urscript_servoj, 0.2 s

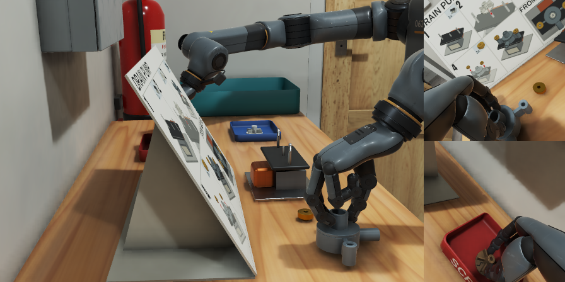R joints 76 38 -69 54 -112 53 -150, 745 -84 28, 0 0 -100, 99 12 0, 7, tips 15 29 124, 25 61 126, 6 44 64, -14 42 57. L joints 102 103 -123 108 91 -27 17, 567 458 55, 1 -1 -100, -99 13 -1, 18, tips 18 -30 123, 25 -65 124, 6 -63 124, -14 -43 56. Torso joints 516. Camera 858 1059 341, -18 -95 -27, -98 19 -2
servoj([1.3303, 0.6642, -1.2003, 0.9448, -1.9630, 0.9278, -2.6267]) # right
rq_move(235) # right
set_thumb([0.015, 0.029, 0.124]) # right
set_index([0.025, 0.061, 0.126]) # right
set_middle([0.006, 0.044, 0.064]) # right
set_ring([-0.014, 0.042, 0.057]) # right
servoj([1.7833, 1.8034, -2.1474, 1.8933, 1.5816, -0.4764, 0.2918]) # left
rq_move(208) # left
set_thumb([0.018, -0.030, 0.123]) # left
set_index([0.025, -0.065, 0.124]) # left
set_middle([0.006, -0.063, 0.124]) # left
set_ring([-0.014, -0.043, 0.056]) # left
set_torso([0.516])

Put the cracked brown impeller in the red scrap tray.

servoj([1.3426, 0.6760, -1.1964, 0.9592, -1.9571, 0.9440, -2.6249]) # right
rq_move(207) # right
set_thumb([0.017, 0.021, 0.124]) # right
set_index([0.026, 0.069, 0.125]) # right
set_middle([0.006, 0.043, 0.072]) # right
set_ring([-0.013, 0.041, 0.062]) # right
servoj([1.7846, 1.8057, -2.1460, 1.8940, 1.5838, -0.4791, 0.2890]) # left
rq_move(248) # left
set_thumb([0.020, -0.045, 0.119]) # left
set_index([0.024, -0.056, 0.122]) # left
set_middle([0.006, -0.056, 0.121]) # left
set_ring([-0.013, -0.043, 0.056]) # left
